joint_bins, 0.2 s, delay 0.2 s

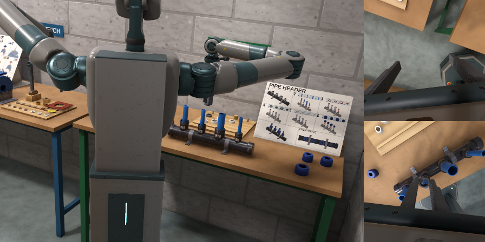R joints 103 68 -90 137 -79 95 -44, 410 -325 212, 1 -1 -100, -92 -39 -1, 28. L joints -41 131 21 101 118 -60 26, 569 448 179, 0 0 -100, 0 -100 0, 128. Torso joints 679. Base. Camera -1213 -61 717, 93 -9 -35, -6 -99 8

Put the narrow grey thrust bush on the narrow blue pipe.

127 127 128 128 128 128 128 0 128 128 128 128 128 128 128 255 128 128 128 128
